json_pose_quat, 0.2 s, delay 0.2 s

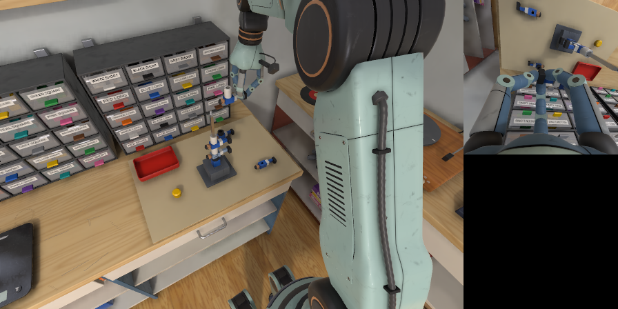R 520 -118 286, -1 8 -100, 28 96 8, 10, tips 0 -12 146, 13 7 146, -11 7 145. Base. Head -28 52. Camera 42 175 693, 55 -29 -78, -47 -88 0
{"arm": {"position": [0.520, -0.118, 0.286], "rotation": [0.010, -0.139, -0.989, -0.039], "gripper": 0.010, "thumb": [0.000, -0.012, 0.146], "index": [0.013, 0.007, 0.146], "middle": [-0.011, 0.007, 0.145]}, "base": [0.000, 0.000, 0.000], "head": [-0.486, 0.901]}

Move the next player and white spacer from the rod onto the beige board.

{"arm": {"position": [0.539, -0.149, 0.197], "rotation": [0.007, -0.140, -0.989, -0.038], "gripper": 0.000, "thumb": [0.000, 0.002, 0.139], "index": [-0.005, -0.004, 0.135], "middle": [0.005, -0.002, 0.135]}}
